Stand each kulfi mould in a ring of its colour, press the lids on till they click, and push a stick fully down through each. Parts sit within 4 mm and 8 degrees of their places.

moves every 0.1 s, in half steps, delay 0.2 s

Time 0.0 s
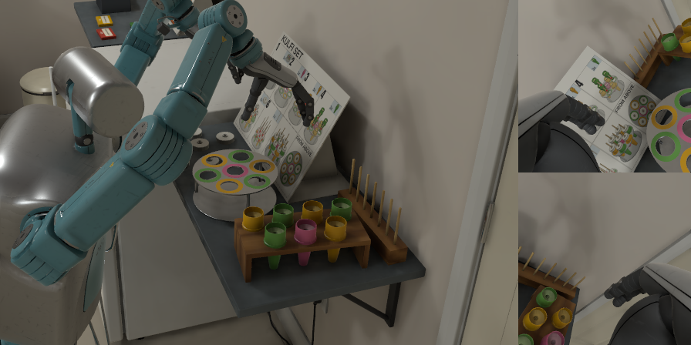C532 R512673582500600500600500498096t515488623i521606624m504606625e461660524 L476693666500600500400500502096t515512623i521394624m504394625e427694714

hold
B500500504
B498499515
B496499529
B495498543
B494497555
B493496564
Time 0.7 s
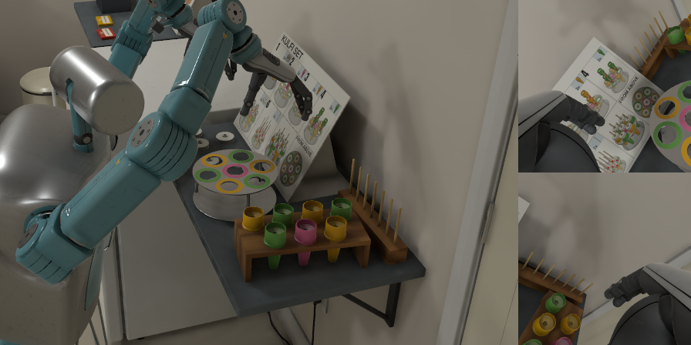C532 R510673590500600500600500504096t515488623i521606624m504606625e463660527 L470693672500600500400500496096t515512623i521394624m504394625e421694716

B492496569
B491497572
B491497572
B492496568
B493496562
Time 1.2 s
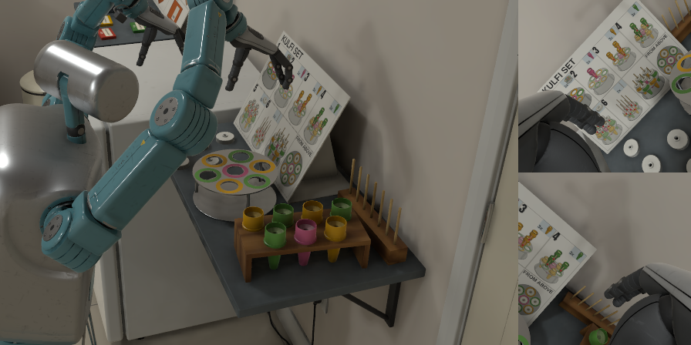C532 R501673621500600500596500529096t515488623i521606624m504606625e470660548 L441693691500600500404500471096t515512623i521394624m504394625e384694721

B494497552
B495498540
B497499527
B499500513
hold
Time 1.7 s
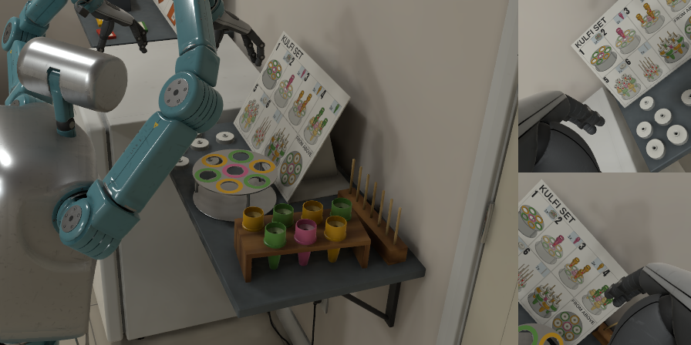C532 R487673644500600500588500547096t515488623i521606624m504606625e472660567 L415693700500600500412500453096t515512623i521394624m504394625e350694718

hold
hold
hold
hold
hold
R513516480500496500500t500501501i500499501m500498500
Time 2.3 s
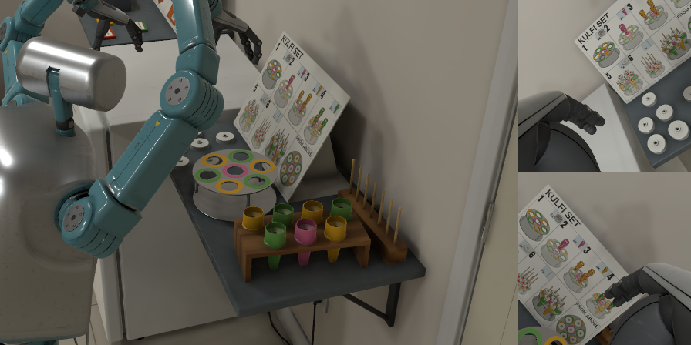C532 R486673645500600500588500548096t515488623i521606624m504606625e472660569 L413693700500600500412500452096t515512623i521394624m504394625e347694717

R527532457500492500500t500507501i500493501m500493500
R542546434500488500500t500511501i500488501m500488500
R547554424500484500500t500515501i500486501m500488500
R550560419500482500500t500513500i500488500m500488500e557544401
R552562417501484502500t500512500i500489500m500488500
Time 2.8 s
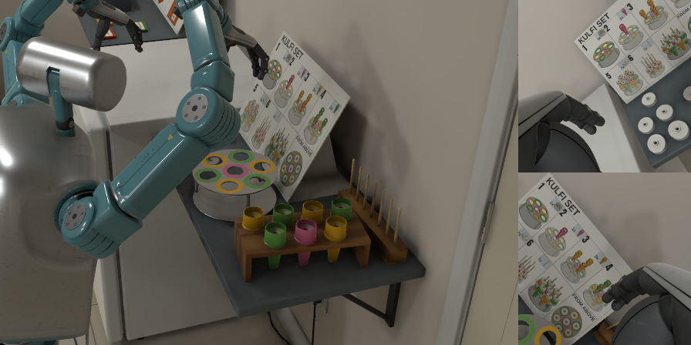C532 R493680635501600500584499554084t515497624i521595626m504597625e480663560 L413693700500600500412500452096t515512623i521394624m504394625e347694717

R553560416499484502500t500511500i500490500m500488500
R553562416498484501500t500506500i500496500m500495500
R552560419500482500500t500504500i500496500m500495500
R552560417500482500500t500501500i500498500m500499500
R552562417498484501500t500507499i500494499m500497499e500558411
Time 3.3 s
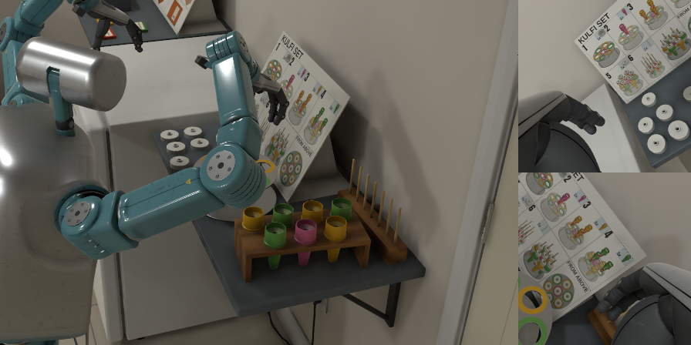C532 R506696614501600500575499566053t515513624i521581626m504582625e493678534 L413693700500600500412500452096t515512623i521394624m504394625e347694717

R552562419498484501500t500501500i500499500m500499500e491554415
R552562419499484502500t500507499i500495499m500496499
R552564419501484502500t500498500i500502500m500499500
R550566419500484500500
R547564424500484500500
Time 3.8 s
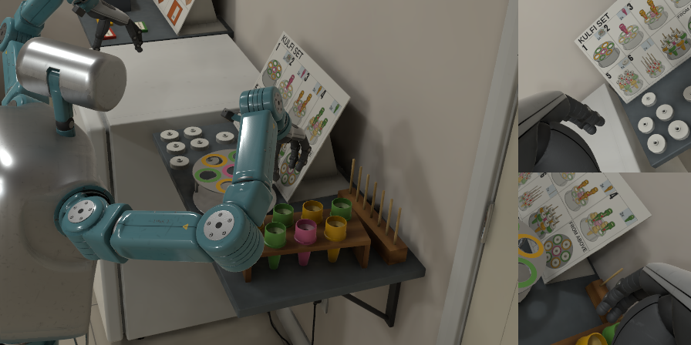C532 R520713592500600500564500577043t515518624i521576625m504578625e493694511 L413693700500600500412500452096t515512623i521394624m504394625e347694717

R538558442498488501500i500501500
R524548460498492501500
R511528480
hold
hold
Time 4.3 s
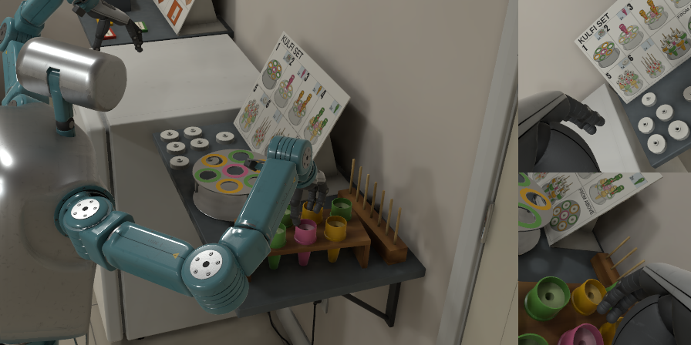C532 R529727577500600500555500584048t515515624i521578625m504578625e487705497 L413693700500600500412500452096t515512623i521394624m504394625e347694717

hold
R500504500
R502510501
R502522501
R500530500t500503500i500497500m500498500
R500526500t500505500i500495500m500496500
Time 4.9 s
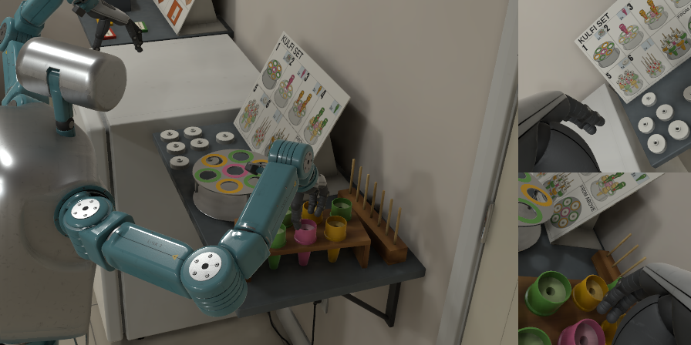C532 R530729577500600500555500584048t515515624i521578625m504578625e487706497 L413693700500600500412500452096t515512623i521394624m504394625e347694717

R500514500
Rt500504500i500495500m500496500
R500502500t500499500i500496500m500496500
Ri500501500m500496500
Rt500506499i500497499m500499500
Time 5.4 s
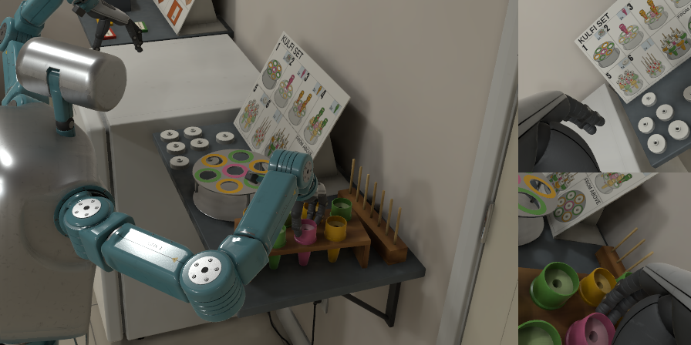C532 R530733577500600500555500584040t515518624i521573625m504573625e486708496 L413693700500600500412500452096t515512623i521394624m504394625e347694717

Rt501516498i500493499m500499500
Rt502521496i500488498m500497499
Rm500495498
Rt501519496i499486497m500492498
hold
R500488500
R500464500m501494498e501480504
R501432502501500498500e506472513
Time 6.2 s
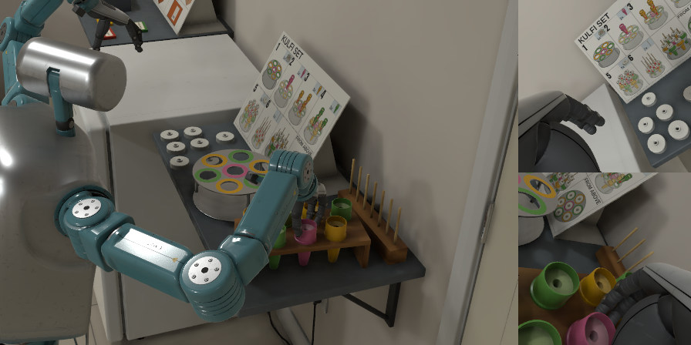C532 R530734577500600500555500584036t515521624i522572625m504572625e486708496 L413693700500600500412500452096t515512623i521394624m504394625e347694717

R498408501e510466520
R496398507500500500500
R487398520
R474414541
R461434561
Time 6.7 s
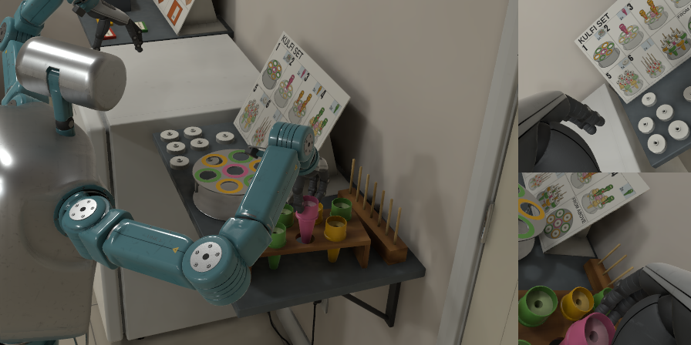C532 R529716577500600500555500584036t515521624i521572625m504572625e488701500 L413693700500600500412500452096t515512623i521394624m504394625e347693717

R451454578
R445470586e513462554
R444484588e512466557
R444494590e510470557
R444500590e510472564
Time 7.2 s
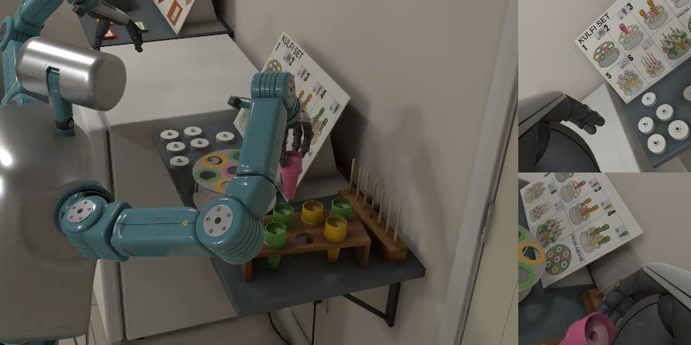C532 R519700594500600500555500584036t515521624i521572625m504572625e493690514 L413693700500600500412500452096t515512623i521394624m504394625e347693717

R442502591e506472567
R442504589e503474572
R444506590e500476575
R446508590e497478578
R444510588e493480579
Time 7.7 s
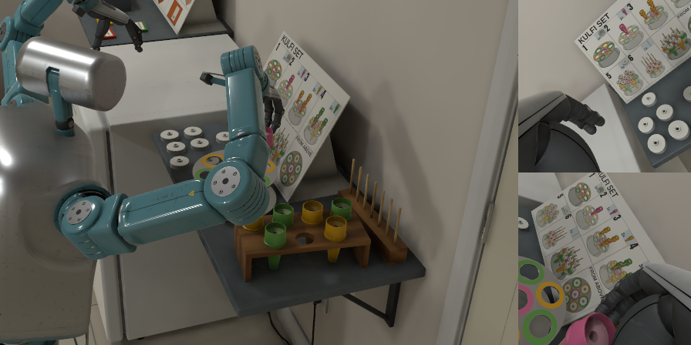C532 R504700617500600500555500584036t515521624i521572625m504572625e495682531 L413693700500600500412500452096t515512623i521394624m504394625e347694717

R451514576e492486567
R464518556
R480516533
R492508515
hold
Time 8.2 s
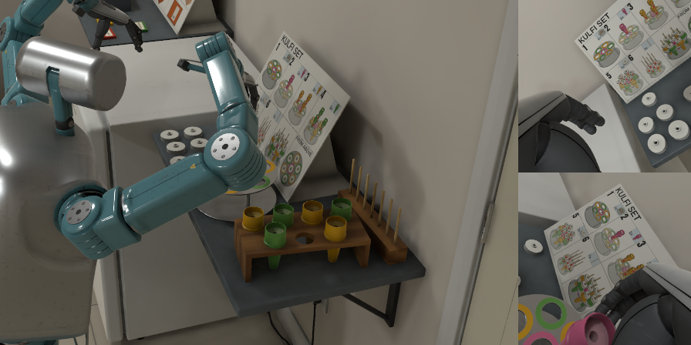C532 R491703638500600500555500584036t515521624i521572625m504572625e493678550 L413693700500600500412500452096t515512623i521394624m504394625e347693717

hold
hold
R501524498
R501546498
R501554498
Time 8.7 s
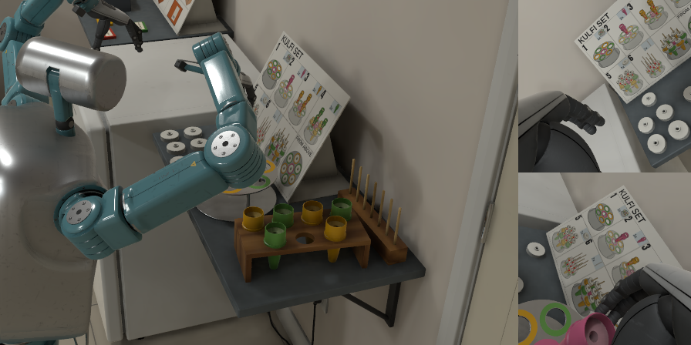C532 R490704640500600500555500584036t515521624i521572625m504572625e493678551 L413693700500600500412500452096t515512623i521394624m504394625e347694717

R500552500
R500562500
R500574500e514528492
R500568500e510522491
R500554500t501515497i499490498m500495499
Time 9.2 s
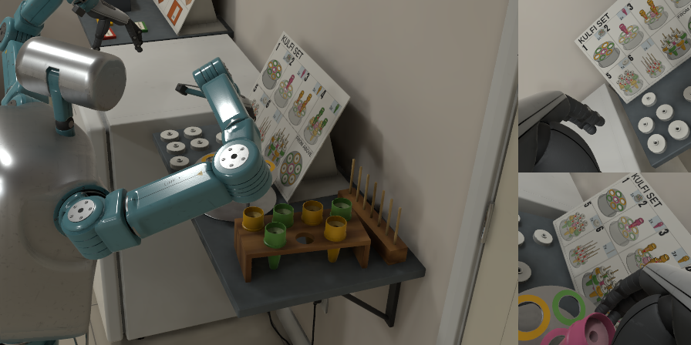C532 R490720639500600500555500584036t515521624i521572625m504572625e496685550 L413693700500600500412500452096t515512623i521394624m504394625e347694717

R500540500t500505499i500497499m500498499
R500530500t500499500i500501500m500501500
R499516498t500499500i500501500m500501500
Rt500499500i500502500m500502500
Rt500498500i500502500m500503500
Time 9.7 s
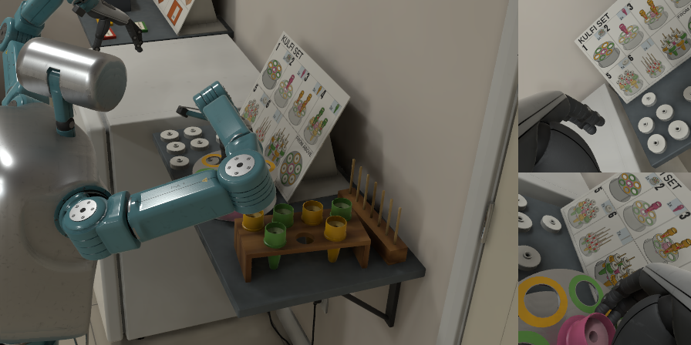C532 R490732639500600500555500584039t515519624i522573625m504573625e499690549 L413693700500600500412500452096t515512623i521394624m504394625e347694717

Rt500496500i500504500m500504500
hold
hold
hold
R503476497
R510454491500502500500
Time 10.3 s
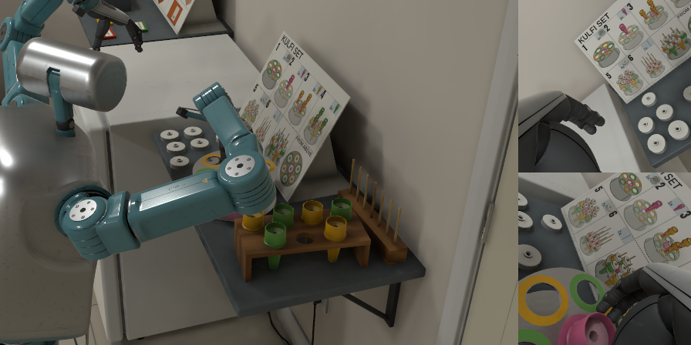C532 R490732639500600500555500584048t515515624i522578625m504578625e499690549 L413693700500600500412500452096t515512623i521394624m504394625e347694717

R531446469500506500500
R551454446500510500500
R565470430500512500500
R571484426500512500500e498508426
R572494424500512500500e495510431
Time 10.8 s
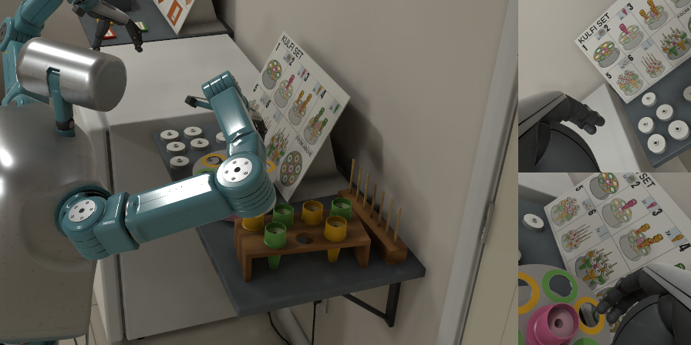C532 R498722631500600500559500581048t515515624i522578625m504578625e498688543 L413693700500600500412500452096t515512623i521394624m504394625e347694717

R572500424500512500500e495518431
R572506424498514501500e493520438
R572508424498514499500e490520443
R572506424499514498500e489520445
R572508424500512500500e488520449
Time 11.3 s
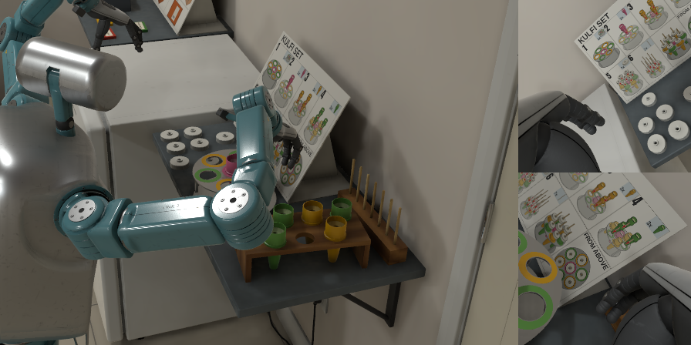C532 R517721611500600500568500573048t515515624i522578625m504578625e497692524 L413693700500600500412500452096t515512623i521394624m504394625e347694717

R572510424500512500500
R572510424500514500500
R571512426500514500500
R567516429499512498500
R553520444498510499500
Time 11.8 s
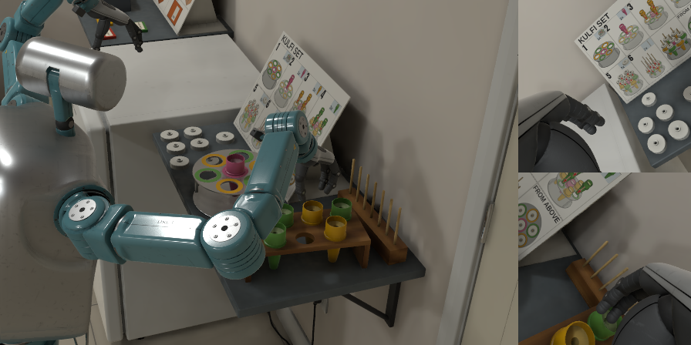C532 R536723591500600501576500565048t515515624i522578625m504578625e494697511 L413693700500600500412500452096t515512623i521394624m504394625e347694717

R535520461
R518514483500504500500
R507506494
hold
hold
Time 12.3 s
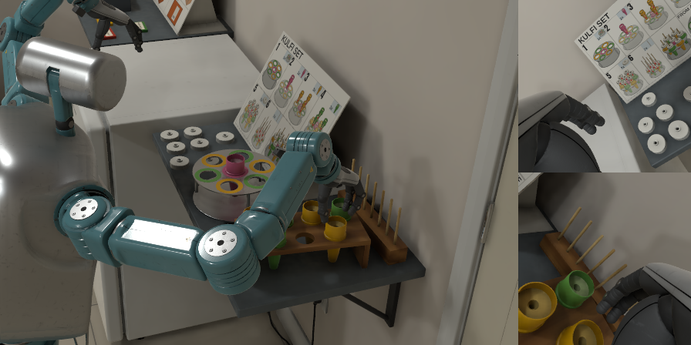C532 R546728580500600500580500560048t515515624i522578625m504578625e492702506 L413693700500600500412500452096t515512623i521394624m504394625e347694717

R500510500
R501520502
R501524502
R498522501t500504500i499497500m500497500e496500493
R498518501t500506500i499495500m500495500
R500512500t500506500i500495500m500495500
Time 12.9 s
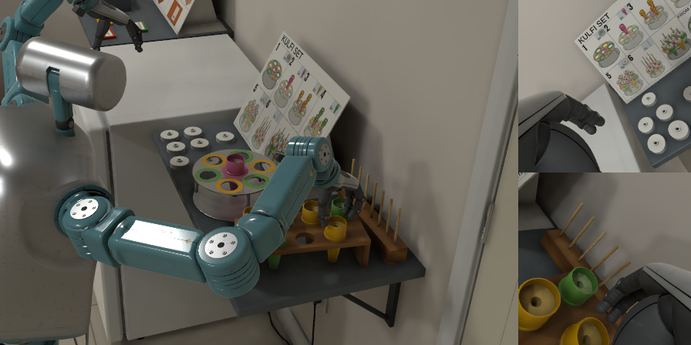C532 R546731581500600500580500560048t515515624i522578625m504578625e492703505 L413693700500600500412500452096t515512623i521394624m504394625e347694717

Rt500505500i500495500m500495500
Rt500499500i500495500m501500500
Rt500503500i500498500m500499500
Rt501511498i500495499m500497499
Rt502520496i500491498m500494499
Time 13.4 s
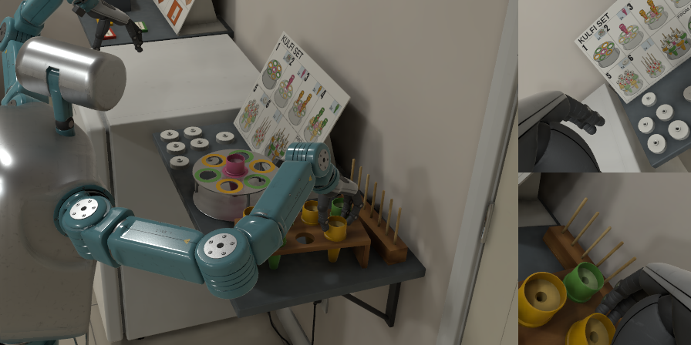C532 R546733581500600500580500560038t515519625i521572626m504573625e492703505 L413693700500600500412500452096t515512623i521394624m504394625e347693717

Rt501517496
Rt501517496i499489497m500493498
Rt501517496
hold
R500484500t501518496
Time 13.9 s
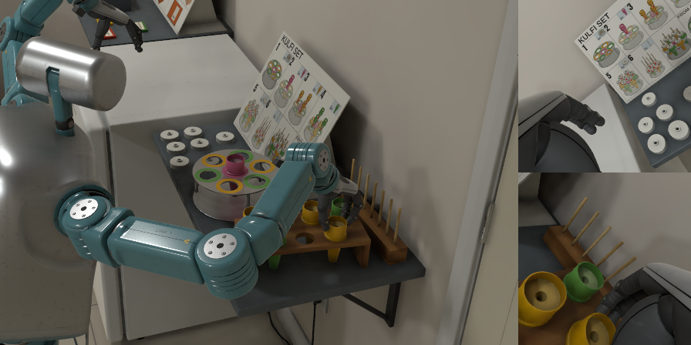C532 R546734581500600500580500560036t515521624i521571625m504573625e492703504 L413693700500600500412500452096t515512623i521394624m504394625e347694717

R500456500
R498424501t501519495i500488497m501493498
R498398501
R488392510t501520495
R471396523m500492498e501446535
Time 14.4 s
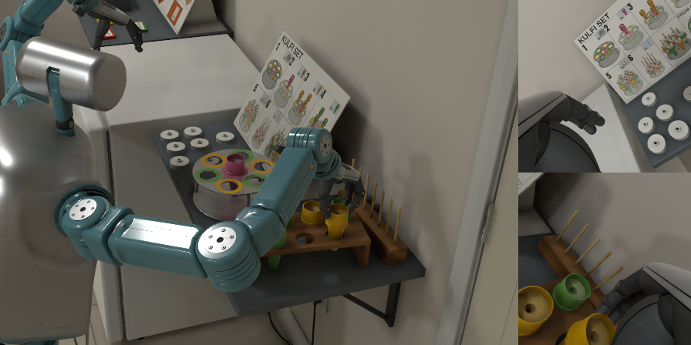C532 R546723581500600500580500560035t515521624i521571625m504572625e492700506 L413693700500600500412500452096t515512623i521394624m504394625e347694717

R447414540
R426438554
R414464564
R409482567
R407490568e499470534
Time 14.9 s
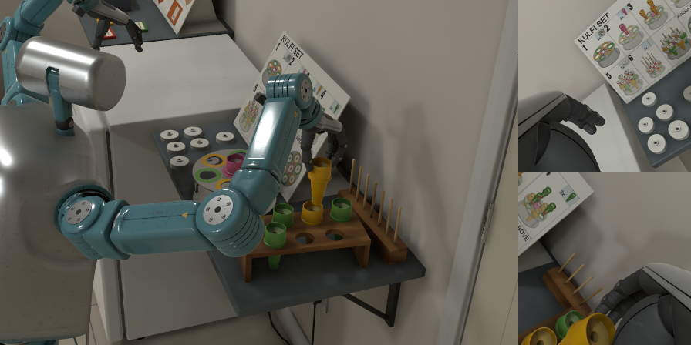C532 R533701590500600500580500560035t515521624i522571625m504572625e492689514 L413693700500600500412500452096t515512623i521394624m504394625e347693717

R407498568e498468538
R407502568e498468544
R407504568
R407508568
R407512568
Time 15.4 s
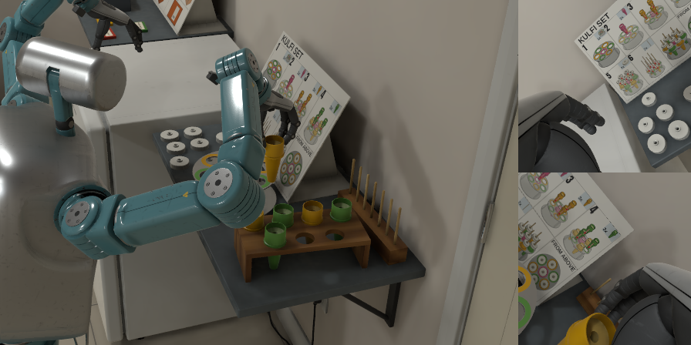C532 R509700608501600500580500560035t515521624i522571625m504572625e492681524 L413693700500600500412500452096t515512623i521394624m504394625e347693717

R417516559
R436520545e492480546
R462516527e493486527
R484508511
hold
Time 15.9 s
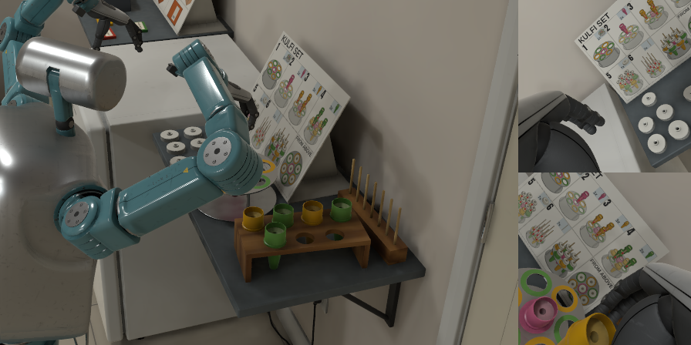C532 R488704622500600500580500560035t515521624i522571625m504572625e491674539 L413693700500600500412500452096t515512623i521394624m504394625e347694717

hold
hold
R501522502
R503546503
R502554501
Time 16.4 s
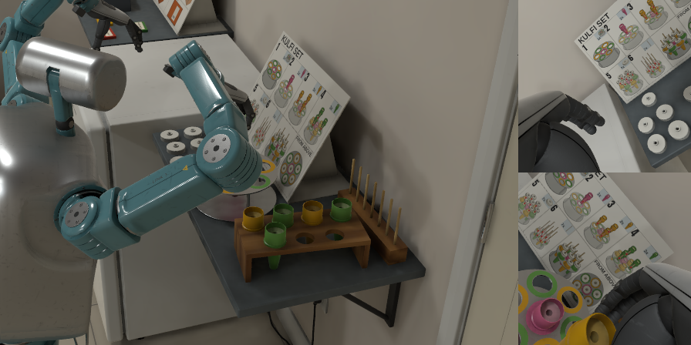C532 R487705623500600500580500560035t515521624i522571625m504572625e491673540 L413693700500600500412500452096t515512623i521394624m504394625e347694717

R502552499
R500562500
R500574500
R500568500e512524499
R500554500t501515497i499491498m500494498e506514500
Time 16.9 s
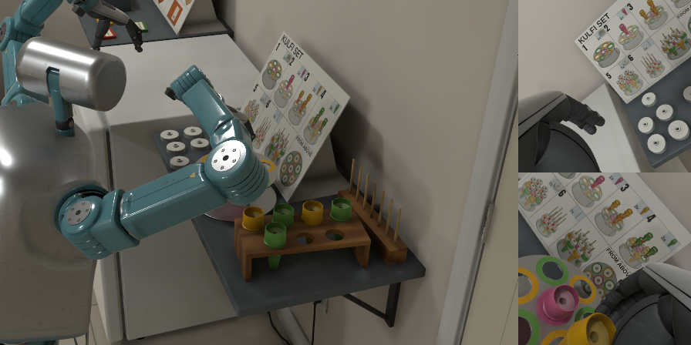C532 R488720623500600500580500560035t515521624i522571625m504572625e494679540 L413693700500600500412500452096t515512623i521394624m504394625e347694717

R498540501t500505499i500497499m500498499e508516500
R499530498t500499500i500501500m500501500e506514500
R500516500t500499500i500501500m500501500
R500504500t500499500i500502500m500502500
Rt500498500i500502500m500502500
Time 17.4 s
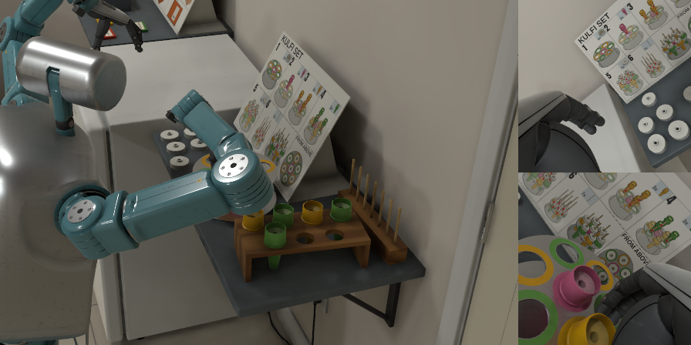C532 R488732623500600500580500560039t515519624i522573625m504574625e497685540 L413693700500600500412500452096t515512623i521394624m504394625e347693717

Rt500496500i500504500m500504500
hold
hold
hold
R504476493500496500500i500501500
R509452479500492500500
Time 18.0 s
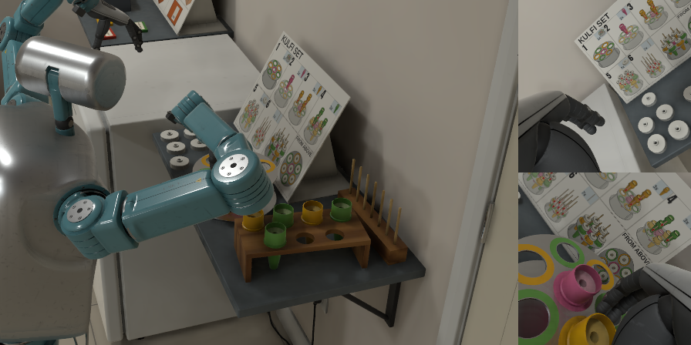C532 R488732623500600500580500560047t515515624i522577625m504578625e497685540 L413693700500600500412500452096t515512623i521394624m504394625e346693717

R518448447500484500500
R531460419500474500500
R538474400500468500500
R540484397498466501500
R540498397498466501500
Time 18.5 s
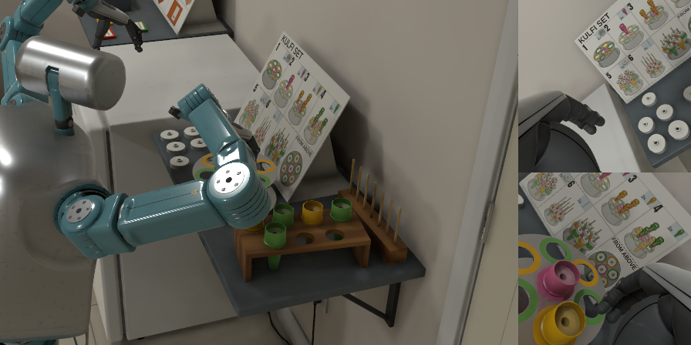C532 R492723613500600500573499569048t515515624i522578625m504578625e495686527 L413693700500600500412500452096t515512623i521394624m504394625e346693717

R538512404500468500500
R528530430500476500500
R516540460498486501500
R506528486
R501510496
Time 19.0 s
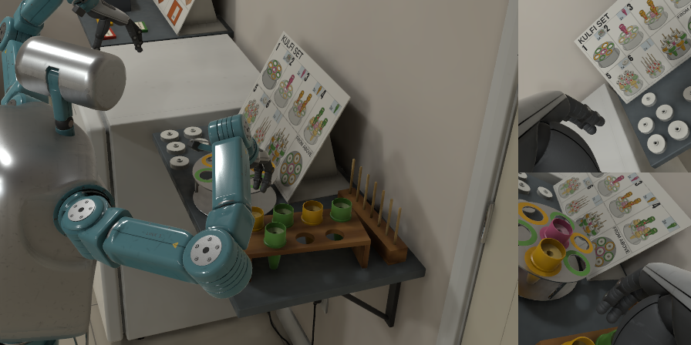C532 R501724589500600501551499586048t515515624i522578625m504578625e487700499 L413693700500600500412500452096t515512623i521394624m504394625e346693717

hold
R500500500
hold
R500506500
R500516500
R500522500
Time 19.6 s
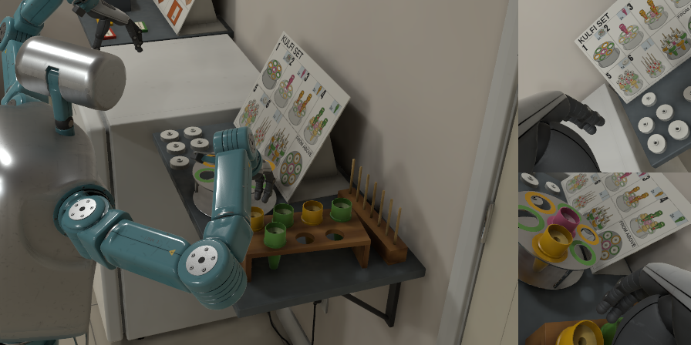C532 R502728587500600500549500587048t515515624i522578625m504578625e486702497 L413693700500600500412500452096t515512623i521394624m504394625e346693717

R500524500
R500520500t500505500i500496500m500495500e496500495
R500514500
R500508500t500505500i500496500m500495500
Rt500504500i500496500m500495500
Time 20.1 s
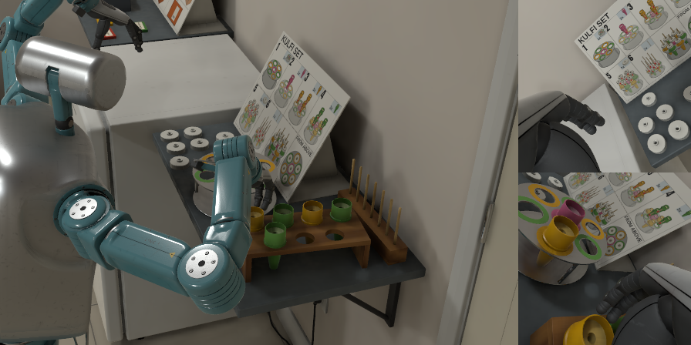C532 R502733587500600500549500587046t515516624i522577625m504577625e485704496 L413693700500600500412500452096t515512623i521394624m504394625e346693717

Rt500499500i500496500m500499500
Rt500501500i499500500
Rt501508499i499497500m500497499
Rt501517497i499493499m500495499
Rt502521495i500489497m500493498
Rt501519496i500489497
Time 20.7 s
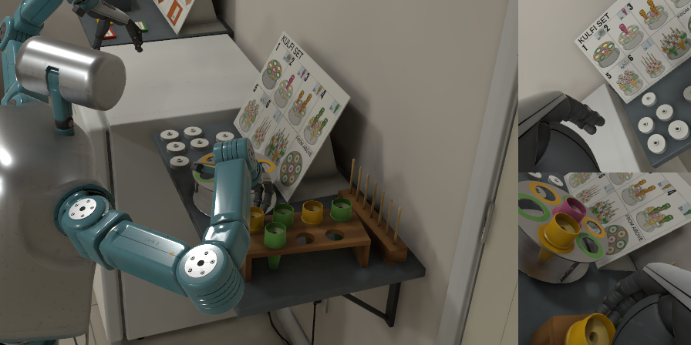C532 R502734587500600500549500587039t515519624i521573625m504573625e485704495 L413693700500600500412500452096t515512623i521394624m504394625e346693717

Rt501519496i500487497m501491498
R500496500
R500472500
R500442500t501520495
R501414502
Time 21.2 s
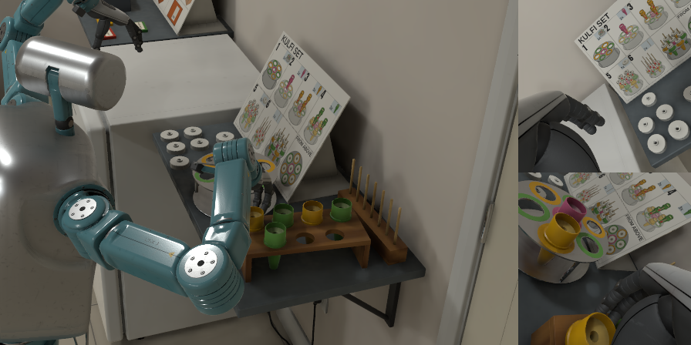C532 R502734587500600500549500587036t515521624i522571625m504572625e485704495 L413693700500600500412500452096t515512623i521394624m504394625e346693717

R502396506
R501396527e517446547
R502410551e520438563
R506438581
R508466602
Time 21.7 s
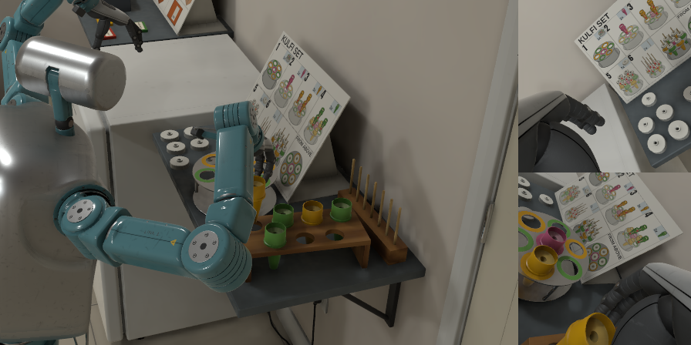C532 R502712589500600500549500587036t515521624i522571625m504572626e488695502 L413693700500600500412500452096t515512623i521394624m504394625e347693717

R508484610
R507490612
R509494614
R509494614e504478603
R509496612e495478601
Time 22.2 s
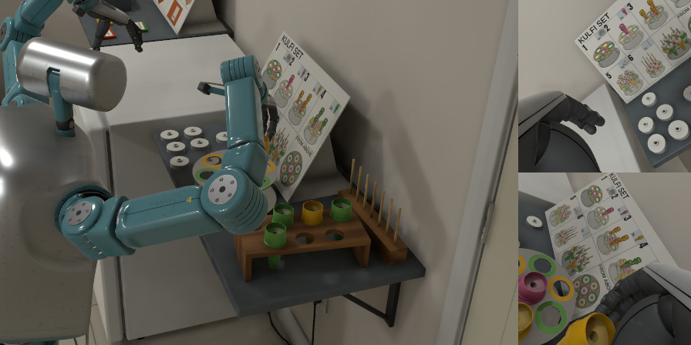C532 R504702614499600499549501587036t515521624i522571625m504572626e494683527 L413693700500600500412500452096t515512623i521394624m504394625e347694717

R507500608e490484598
R508510587
R506520559
R504516528
hold
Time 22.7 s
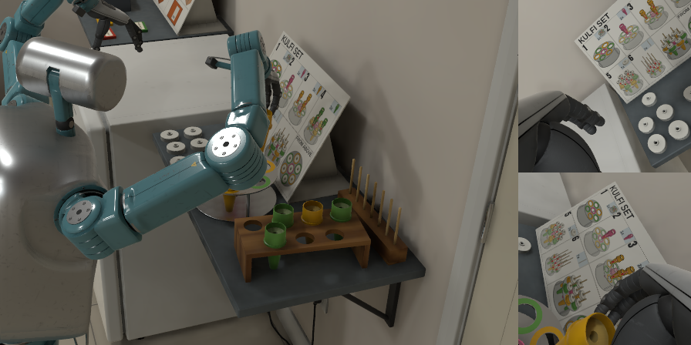C532 R506702642499600499549501587036t515521624i522571625m504572626e493679553 L413693700500600500412500452096t515512623i521394624m504394625e347693717

R500500500
hold
hold
hold
R501522502501500496500
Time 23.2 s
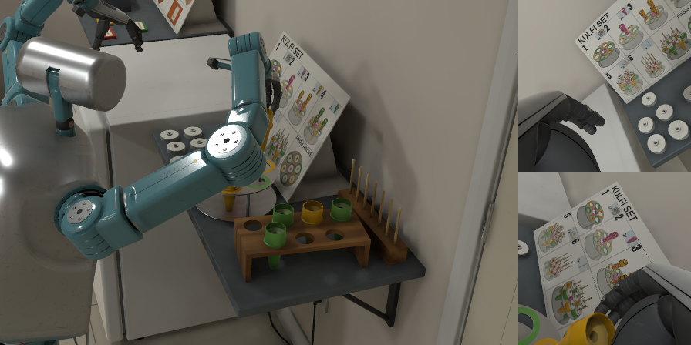C532 R506704645500600500549500587036t515521624i522571625m504572626e493680556 L413693700500600500412500452096t515512623i521394624m504394625e347694717

R501546502500498494500
R501556502499498496500
R500552500499500498500
R500562500e512522490
R500574500e511524489
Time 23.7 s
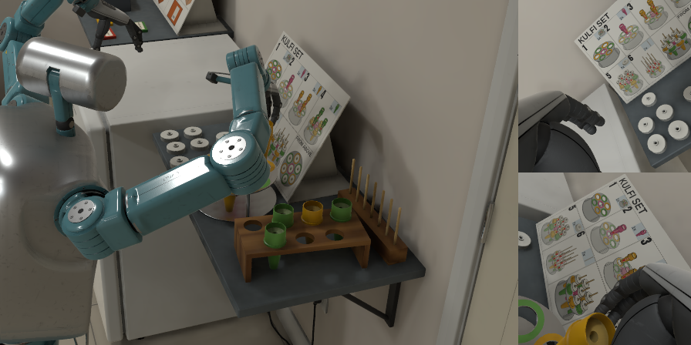C532 R506713646503600500549499587036t515521624i522571625m504572626e495683554 L413693700500600500412500452096t515512623i521394624m504394625e347694717

R500570500
R500554500t500515497i499491498m500494498
R498540501t500505499i500497499m500498499
R500530500t500499500i500501500m500501500
R499518498t500499500i500501500m500501500
